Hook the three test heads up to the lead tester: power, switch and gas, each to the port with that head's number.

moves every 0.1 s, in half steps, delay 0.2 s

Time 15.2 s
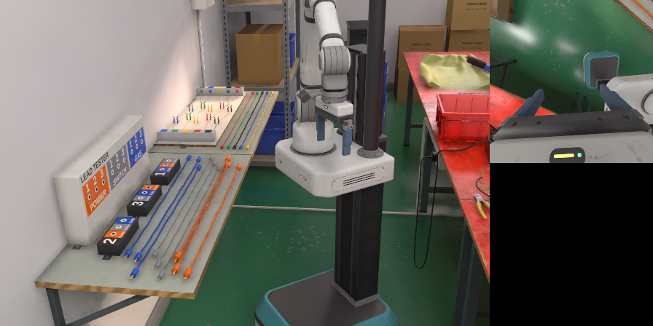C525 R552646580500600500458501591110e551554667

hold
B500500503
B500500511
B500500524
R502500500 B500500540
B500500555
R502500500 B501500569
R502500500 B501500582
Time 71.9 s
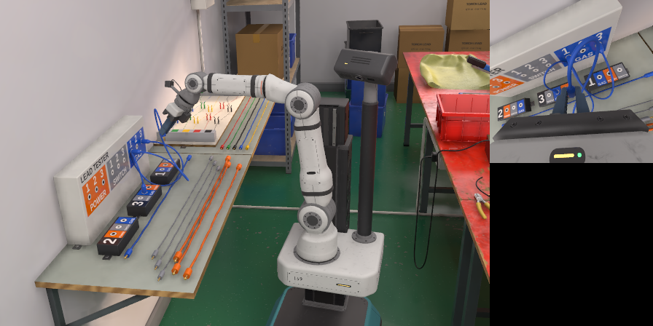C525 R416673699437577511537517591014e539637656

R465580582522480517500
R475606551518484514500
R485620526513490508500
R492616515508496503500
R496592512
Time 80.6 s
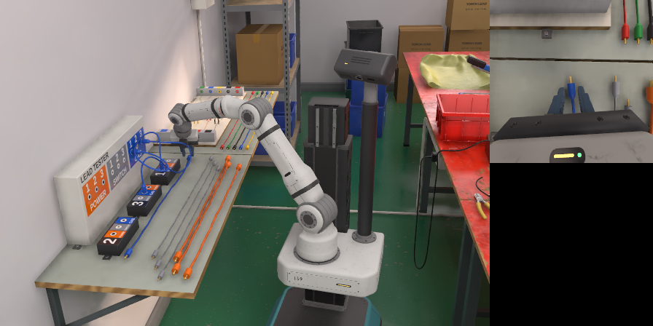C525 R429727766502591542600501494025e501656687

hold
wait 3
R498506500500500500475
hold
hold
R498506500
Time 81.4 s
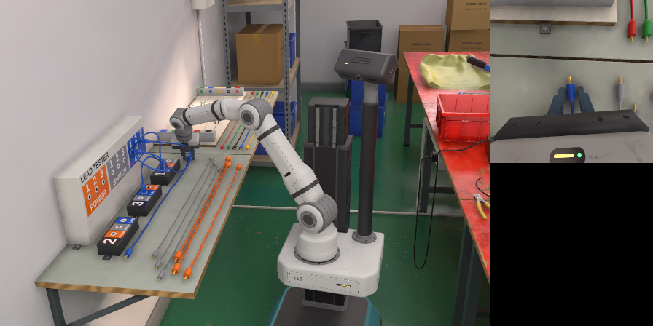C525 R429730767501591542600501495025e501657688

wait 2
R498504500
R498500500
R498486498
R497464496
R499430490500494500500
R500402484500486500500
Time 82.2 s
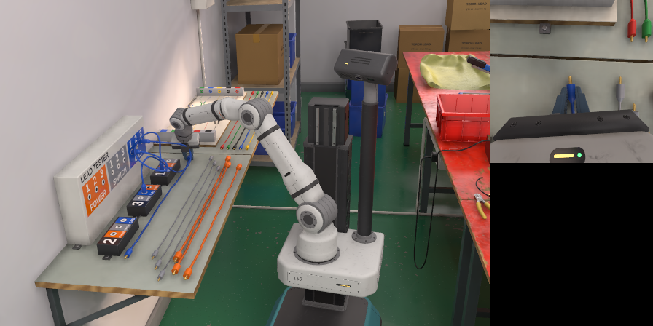C525 R429729767501591542600501495014e501657688

R505380474500474500500
R509372463500458500500
R515376447500446500500
R521388428500438500500
R524412408498432500500
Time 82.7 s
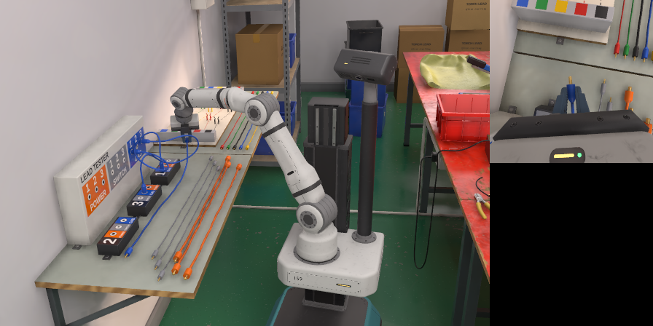C525 R430708763496591542600501508014e509650682

R526436394498430500500
R517454387498428500500
R501466385500428498500
R471476393500430498500
R437484409498434500500
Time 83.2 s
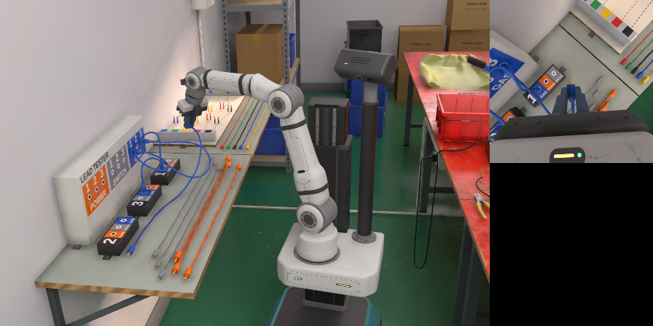C525 R435685741473590533579501561014e528640667

R406496431498438500500
R385514451500446500500
R383536467500460500500
R396556481500478500500
R420562494
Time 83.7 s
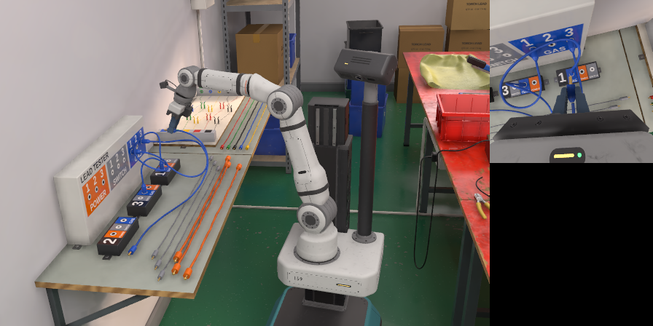C525 R418681717459591512528500596014e523641666

R445556501
R471536502500500502500
R490516503
hold
hold
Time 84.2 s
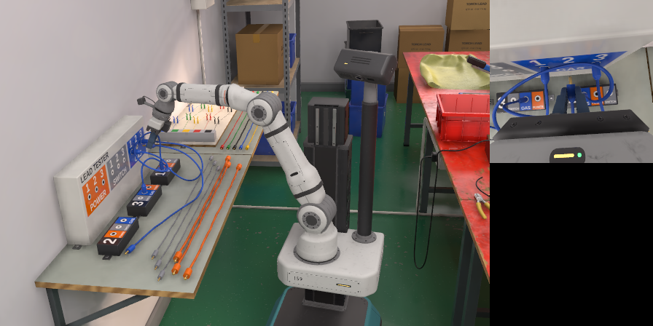C525 R400694715458591508518500598014e508647671

hold
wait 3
R490500503
R479500503
R475500503
R481500504
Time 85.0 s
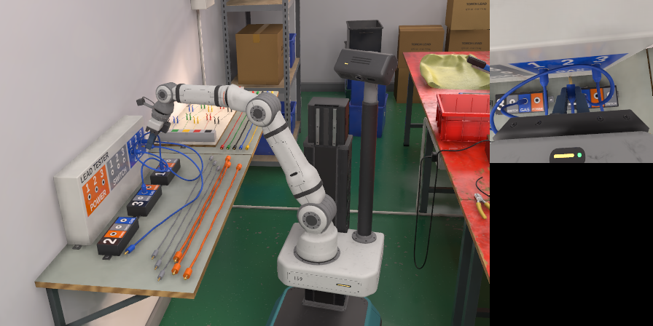C525 R399694715458590508518500598014e508648671

R485498504
R485500504
R488500502
R488500500
R483500504
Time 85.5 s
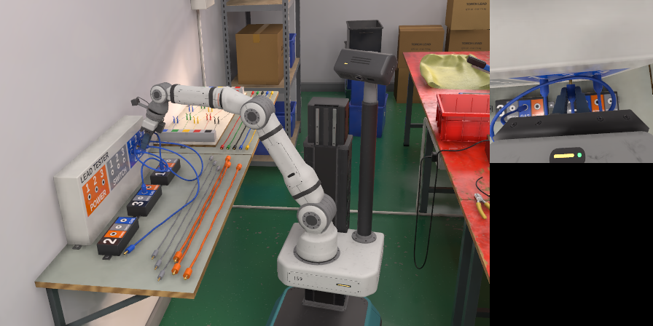C525 R394694716458590507518500598014e503651673

R477500505499500504500
R475502505
R473502505501500506500
R469502506
R467502506503502508500
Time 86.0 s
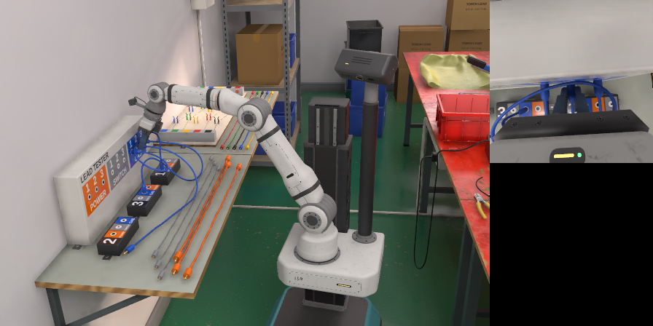C525 R392694716458591507518501598014e500653675

hold
R475502505503500506500
R488500502501500504500
R502500500500500500500
R506500499
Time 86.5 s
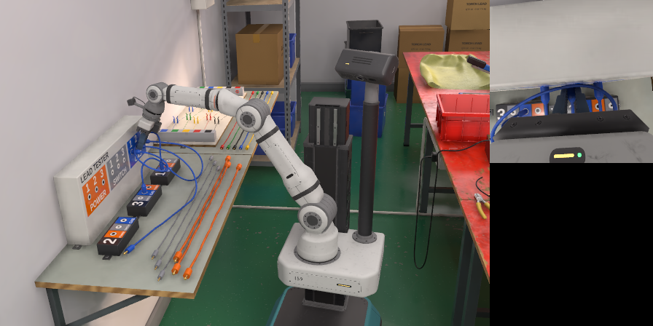C525 R391694717458591507518501598014e498654675

hold
hold
R502498500500500500500
hold
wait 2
R500500500
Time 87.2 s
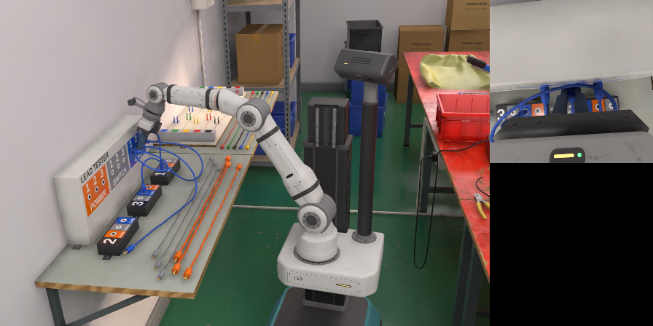C525 R391694717458590507518501598014e500653674

hold
hold
hold
R500500500500500500511
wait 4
R508486499500500498500
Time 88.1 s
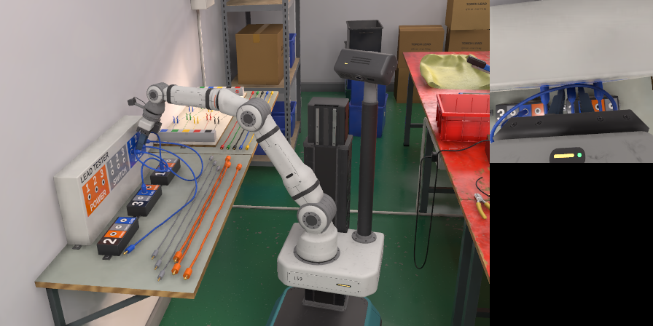C525 R391694717458590507518501598025e500653674

R521464497
R531440478498504498500
R539428451494510497500
R533444414487520492500
R521474384477530489500
R509500366470540484500
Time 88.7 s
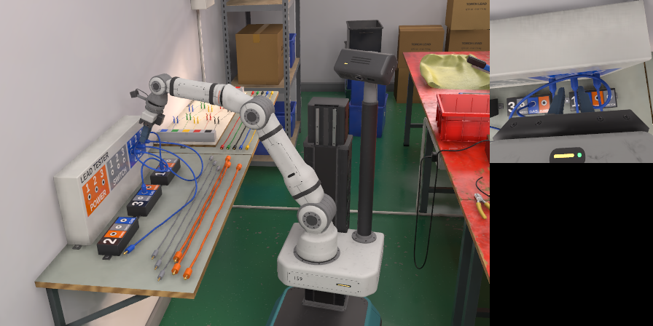C525 R395686714459591507520501598025e504650672

R508510362464548481500
R507510366462554479500
R505512370460556479500
R504510375458556479500
R505510380458556480500
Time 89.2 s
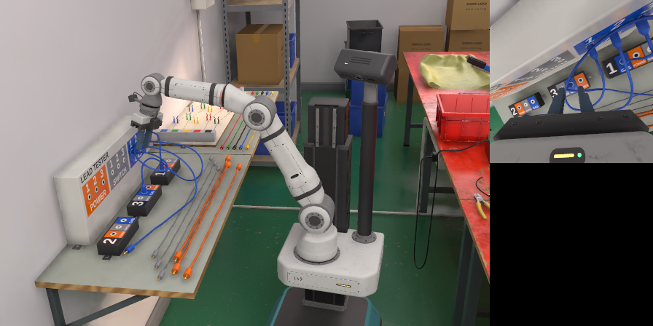C525 R400682680472596495556520580025e504648662

R505508382458556480500
R505508380458556480500
R505512380458556479500
R505516380458556479500
R506522378460556481500
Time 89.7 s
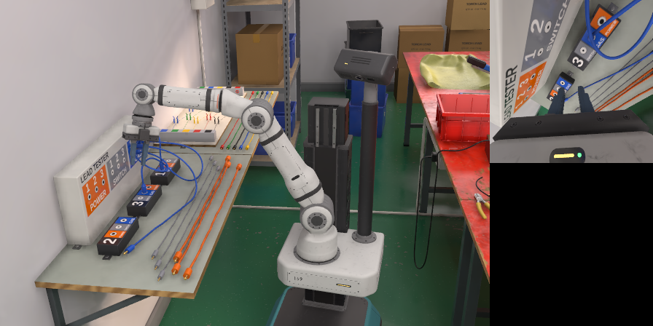C525 R401684649481594472590528534025e503648656

R506528374460554481500
R506544374462552483500
R505564382464548483500
R504584408470542486500
R502600440477532489500
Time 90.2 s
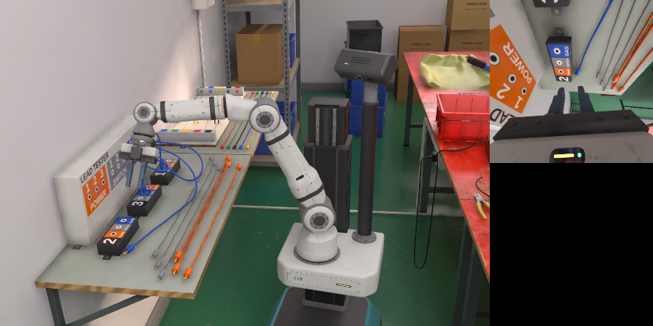C525 R403691617479584450597513481025e508645650

R502594470485520494500
R502574488
R500544500
R500520502
hold
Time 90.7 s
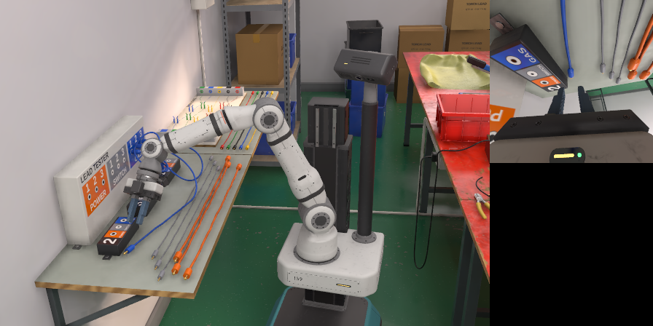C525 R404712603472576441590499457025e510645647

hold
hold
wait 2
R499510494525500491488
R499520490551502482500
R497528490567504478500
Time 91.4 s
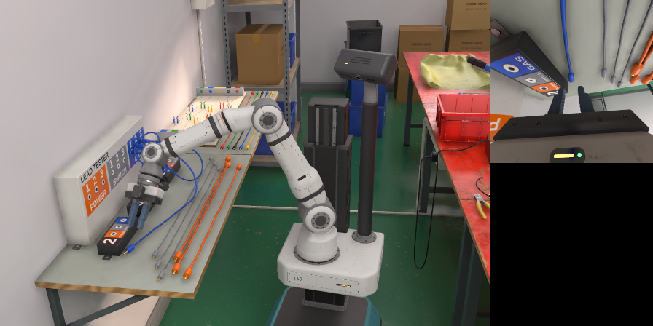C525 R404715603472576442590500457025e509645647

R498528498569504479500
R498534502565504482500
R498542502556504485500
R500546502536502490500
R500542500
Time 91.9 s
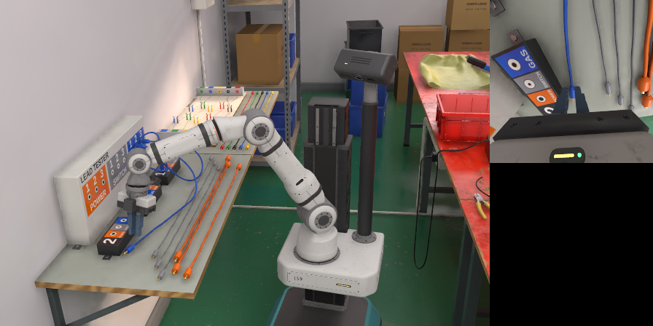C525 R404722602486598488590507456013e499651636

R502526502
hold
hold
hold
hold
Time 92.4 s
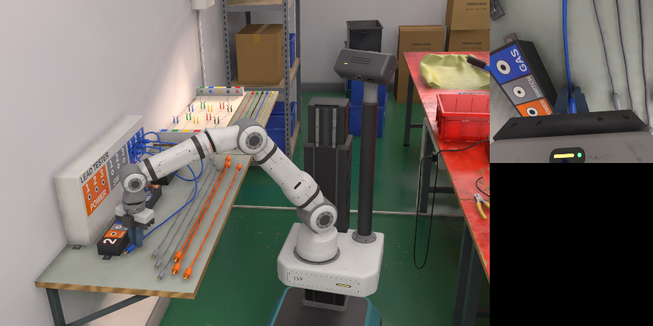C525 R403730602491599504590510457013e495655631

R500500500500500500487
hold
hold
hold
R500498498
R497494479
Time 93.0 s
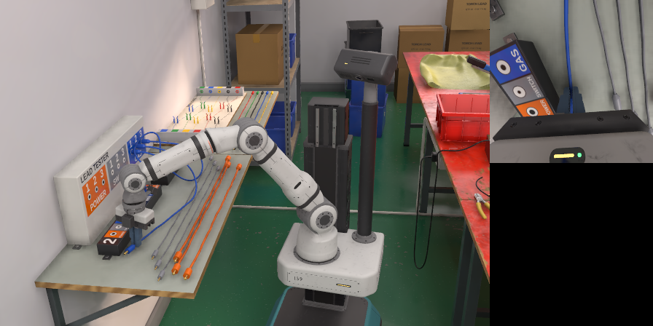C525 R403730602491599504590510457005e495655631

R495490459
R493492445
R491494442
R491498442
R492500440
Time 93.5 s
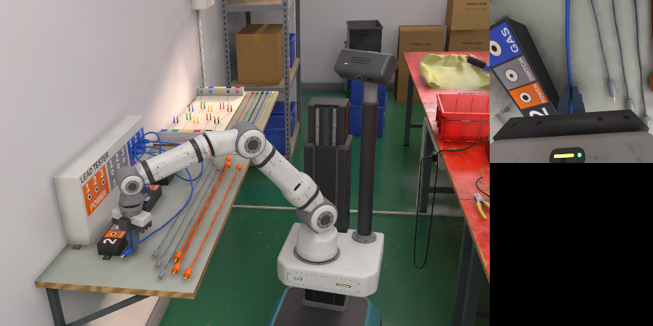C525 R403728594491599504590510457005e493657628

R493506447
R493512457
R497510475
hold
hold
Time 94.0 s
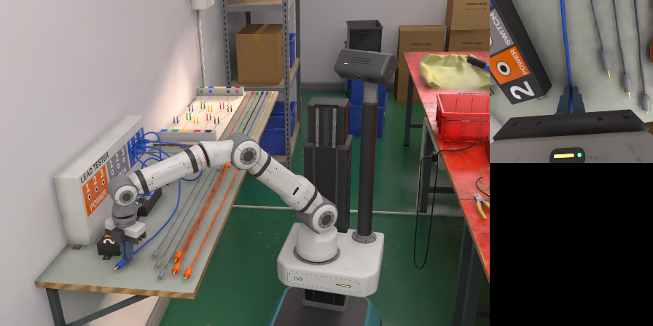C525 R400730581491599504590510457005e489663621

hold
hold
R500500502500500500520
hold
hold
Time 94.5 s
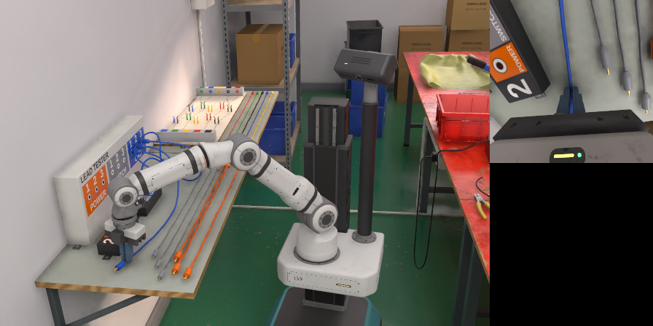C525 R401730580491599504590510457005e488664620

R500498500
hold
hold
R500492500
R500470500
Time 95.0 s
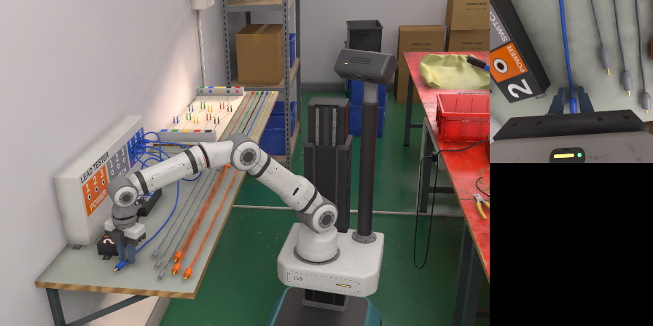C525 R400730580491599504590510457025e488664620

R500452500490500503500
R500452500466498510500
R502460502445498517500
R502468502435496520500
R504472502435496520500
